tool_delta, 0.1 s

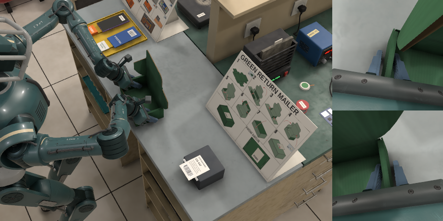R -73 1394 957, 58 78 24, 39 0 -92, 26. L -145 1393 1139, 59 77 25, 39 0 -92, 26. Base. Camera 2278, -1 82 58, 100 1 0

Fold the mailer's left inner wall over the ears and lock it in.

R501500501500500500500 L500499500500500500500
